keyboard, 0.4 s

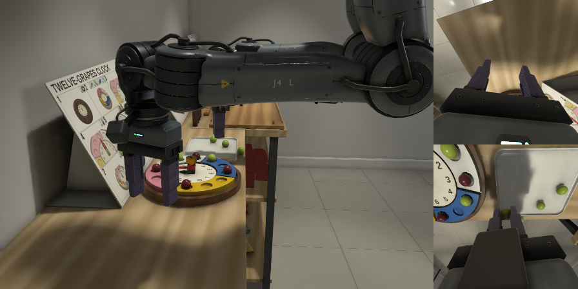R 6 316 1018, 0 100 1, -11 -1 99, 21. L -107 280 562, 0 100 0, -88 0 47, 59. Base. Camera 403, 0 33 94, 100 0 0

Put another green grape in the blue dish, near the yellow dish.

R> d8 f4 s100 x2
